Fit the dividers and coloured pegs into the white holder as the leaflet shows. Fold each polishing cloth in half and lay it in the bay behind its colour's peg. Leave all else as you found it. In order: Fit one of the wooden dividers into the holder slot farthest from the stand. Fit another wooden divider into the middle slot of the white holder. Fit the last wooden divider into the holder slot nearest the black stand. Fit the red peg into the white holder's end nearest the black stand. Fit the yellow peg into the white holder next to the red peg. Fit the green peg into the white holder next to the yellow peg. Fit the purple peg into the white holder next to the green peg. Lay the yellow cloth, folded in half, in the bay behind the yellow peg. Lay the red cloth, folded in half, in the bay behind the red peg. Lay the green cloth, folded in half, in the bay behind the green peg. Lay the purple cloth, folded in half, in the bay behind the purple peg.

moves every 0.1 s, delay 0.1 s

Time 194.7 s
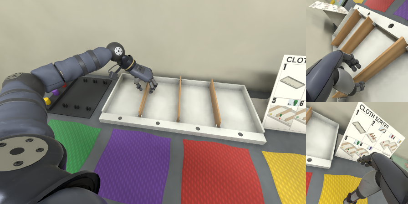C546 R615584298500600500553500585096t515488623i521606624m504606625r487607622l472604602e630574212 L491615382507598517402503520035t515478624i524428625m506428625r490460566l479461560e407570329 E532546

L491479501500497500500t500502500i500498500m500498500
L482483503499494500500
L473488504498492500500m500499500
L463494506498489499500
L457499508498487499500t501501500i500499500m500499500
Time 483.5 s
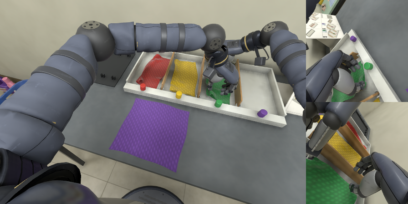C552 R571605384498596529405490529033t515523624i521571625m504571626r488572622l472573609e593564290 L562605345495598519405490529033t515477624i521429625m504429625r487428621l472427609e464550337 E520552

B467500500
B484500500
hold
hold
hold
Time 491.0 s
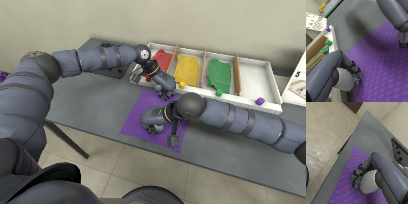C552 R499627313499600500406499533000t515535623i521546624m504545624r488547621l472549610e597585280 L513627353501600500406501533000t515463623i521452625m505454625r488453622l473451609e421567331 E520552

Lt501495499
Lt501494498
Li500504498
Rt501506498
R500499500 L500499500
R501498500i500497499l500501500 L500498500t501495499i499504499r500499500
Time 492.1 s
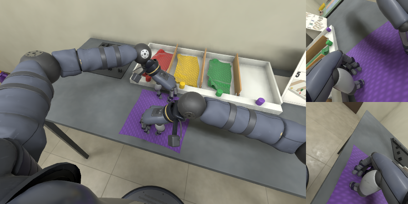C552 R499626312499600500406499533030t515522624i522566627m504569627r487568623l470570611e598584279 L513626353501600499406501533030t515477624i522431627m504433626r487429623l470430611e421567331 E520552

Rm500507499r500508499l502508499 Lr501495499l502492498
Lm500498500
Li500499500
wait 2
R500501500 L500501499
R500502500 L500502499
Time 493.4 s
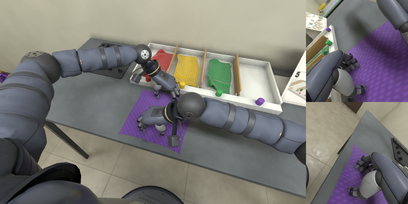C552 R499627313499600501406499533050t515514624i521579626m504579626r487580622l473582609e598585280 L513627353501600500406501533050t515486624i521421625m504421625r488420622l473418609e421567331 E520552

Rt500506500i500494500m500494500r500495500l500496500 Li500505500m500505500r500506500l500506500
Rt500506500i500493500m500494500r500495500l500496500 Lt500495500i500505500m500505500r500506500l500506500
Ri500493500m500494500r500495500l500496500 L499503501i500505500m500506500r500506500l500506500
Rt500501500i500493500m500494500r500495500l500496500 Li500505500r500506500l500505500
Ri500493500m500494500r500495500l500496500 Lt500495500i500505500m500506500r500506500l500505500
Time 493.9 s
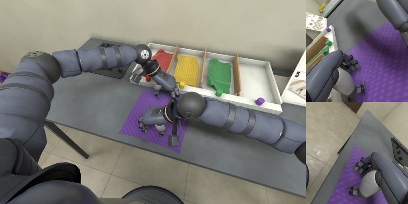C552 R499627313499600500406499533039t515516625i521569626m504571626r487572622l473576609e598584280 L514627353501600500406501533041t515483624i521428625m504425626r488429622l473427609e421567332 E520552

Ri500493500m500494500r500495500l500496500 Lt500495500i500505500m500506500r500506500l500505500
Ri500493500m500494500r500494500l500495500 Lt500494500i500505500m500506499r500506500l500505500
Ri499492499m500494499r500494500l500495500 Lt500494500i500506500m500501499r500506500l500505500
Ri499491499m500494500r500494500l500495500 Lt500494500i500506500r500506500l500505500
Ri500496499m500495500r500494500l500495500 Lt500494500i500506500r500506499l500505500
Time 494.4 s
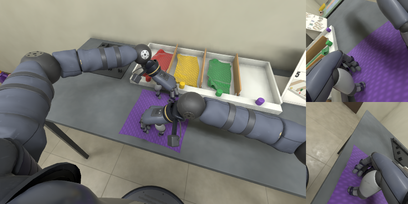C552 R499626313499600501406498533033t515514625i521562627m504562625r487564622l472569609e598585280 L514627353502600500406502533030t515478625i521436626m504430625r488438622l472435609e421567331 E520552

Rm500495500r500494500l500495500 Lt500494500i500506500r500506499l500504500
Rm500494500r500494500l500495500 Lt500493499i500506499r500506500l500505500
Rm500495500r500494500l500494500 Lt500496499i500507499l500505500
Rm500495500r500494500l500494500 Li500507499r500505500l500505500
Rm500494500r500494500l500494500 Lr500506500l500505500
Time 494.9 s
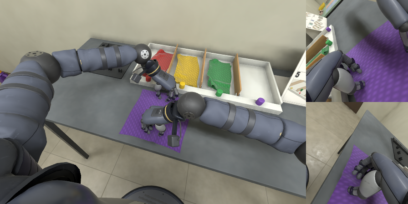C552 R499627313499600501406499533026t515515625i521558626m504553626r487555622l472561609e598585280 L513627354501600500406501533024t515476625i521444625m504428625r488447622l472442609e421567331 E520552

Rm500494500r500494500l500494500 Li500504500l500505500
Rt500512499i499497499m500499499r501497500l500493500 Li500504500l500505500
Rt501517498i499494498m501498498l501494500 Li500504499l500504500
Rt501519497i499492498m501497498r500499499l501495500 Lt500494499i500501499m500501500r500492500l500497500
Lt500489498i499502499m500502500l501493500
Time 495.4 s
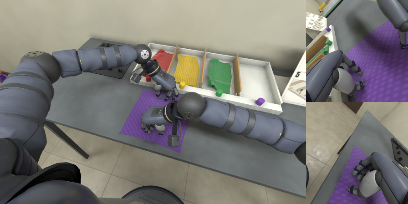C552 R499627313499600501406499533020t515518625i521556625m504549625r488548622l472551610e598585280 L513627354501600500406501533021t515476625i521451625m504428625r488453622l472450609e421567331 E520552

Ri500496499 Lt501485497i499503499m500503499
Rt501509499i500497500m500497500
Ri500496500 Lt501491498m500503500r500500499l500499500
Lt500491498i500504499m500502500r500501500l500501500
Rt500507499i500495499
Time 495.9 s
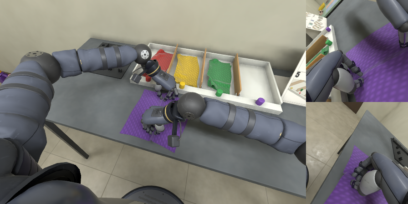C552 R499627313499600501406498533001t515532623i521550625m504546624r487547621l473549610e598585279 L513627353501600500406501533012t515469623i520452625m504431624r488445622l473443609e421567331 E520552

Rt500508498i500495498m500498499 Lm500502499r500501500
Ri500495498 Lt501492498i500505498m500502500r500502500l500501500
Ri500494498 Lt501491498l500501500
Rt501508498
Li499505498m500501500r500502500l500502500
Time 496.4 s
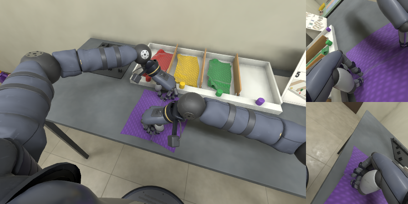C552 R499627313499600501406498533000t515533624i521549625m504545624r487547621l473549610e598585279 L513627353501600500406501533009t515468623i521453624m504434624r488447622l473445609e421567331 E520552

Rt501512496i499493497m500498499 Lt501486496i498507497m500502499
Rt501514496i498492497 Lt501485496i498508497m500503500
Rm500497499
R501502500 L500502500i500509496m500502500
Rt502514496 Lt503485495r500501500l500501500
R501502501i500492497 Lm500501499r500502500
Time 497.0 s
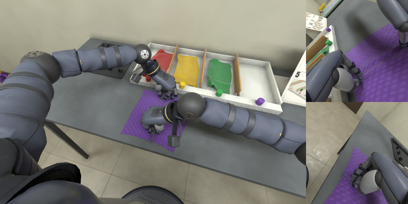C552 R499627312499600501406498533000t515533624i520548625m504545624r487547621l473549610e598585280 L513626353501600500406501533006t514466624i521453624m504437624r488448622l472446609e421567331 E520552

Lt502484495m500501500l500502500
hold
hold
Lm500501500
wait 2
Rt501516495i498491496 Lt502482495r500501499
L500502500
hold
R500501500 Lt501482494m500501500r500501500l500501500
hold
Lr500502500
hold
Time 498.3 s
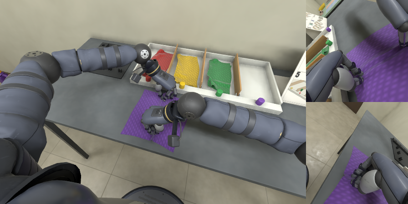C552 R499627312499600501406499533000t515534624i520548625m503545625r487547621l473549610e598585280 L513626353501600500406501533004t515465624i522453624m504440624r487451622l472450609e421567331 E520552

L500502500
L500501500m500501500
hold
R500500500
L500501500
R500499500 L500500500
R500498500m501497498 L500498500
R500496501 L500496500
R500493500 L500494500
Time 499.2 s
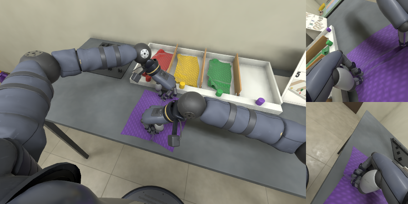C552 R499626312499600501406499533000t515535624i520548625m503545625r487547621l473549610e598584279 L513626353501600500406501533003t515465624i522453625m504441624r487452622l472450609e421567331 E520552

R500491500 L501491499l500501500
R500489500 L501488499
R500488500 L500487500e499491501
R500487500 L500488500
R500492499 L500492500t504504503i500496502m500501501r500501500l500501500
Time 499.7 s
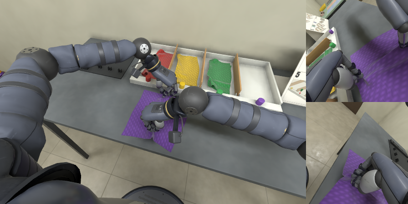C552 R499620312499600501406498533000t515535624i520548625m504545625r487547621l473549610e598582280 L513620353501600500406501533000t511456621i521458623m504441624r487452621l472450609e420565331 E520552

Lt504503503i500492503m500503501r500497500l500498500
Lt504501503l500497500
Lt504499501m500504500
R500499500 Lt504500501m500505500l500498500
R500497500 L500498499
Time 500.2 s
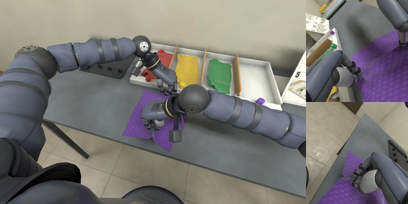C552 R499619312499600500406498533000t515535624i520548625m504545625r487547621l473549610e598581281 L513619353501600499406501533000t511456623i521451625m504444625r487449621l472448609e420563331 E520552

Lm500503500
Lt504497499i499501499m500501499
Lm500500499
hold
Li501500500
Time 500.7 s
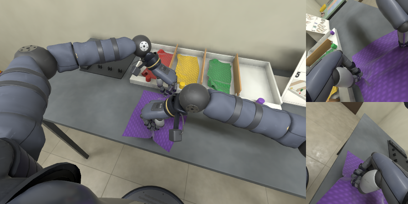C552 R499618312499600500406499533000t515535624i520548625m504545625r487547621l473549610e598581281 L513619353501600499406501533000t511457624i521452625m504446625r487449621l472447609e420563331 E520552

Lt504498500i501497501m500499500r500498500l500498500
Lt503508501i501488503m500492501r500490501l499491501
Lt503520501i501478502m500483501r500482501l499481501
Lt502525500i501478500m500483500r500479500l500478500
Lt501518500i500481499m500486500r500486499
Li500489498m500493499r500491499l501492499
Li499495499
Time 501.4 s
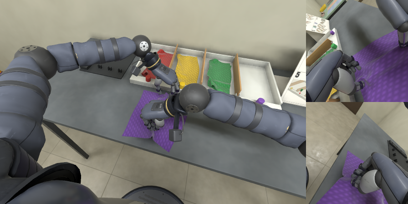C552 R499618312499600500406498533000t515535624i520548625m504545625r487547621l473549610e598581281 L513619353501600499406501533035t514479624i522430626m504428626r487428622l472425610e420563331 E520552

hold
hold
L501506501502499499500t501501500i500499500m500499500r500499500l500499500
L501513503503498498500t501502500i500498500m500498500r500498500l500497500
L500516502502498499500
